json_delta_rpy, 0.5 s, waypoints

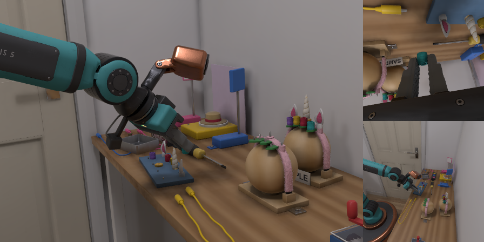R 556 62 98, 70 11 -71, -16 99 0, 14. Base. Camera 130 -716 352, 47 85 -23, 87 -49 -6

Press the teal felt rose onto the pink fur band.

{"arm": {"position": {"x": 63.1, "y": -128.5, "z": 53.6}, "rotation": {"roll": 0.0, "pitch": 0.2, "yaw": 18.2}, "grip": 0.00}, "base": {"forward": 0.0, "left": -0.1, "turn_left": 0.0}}
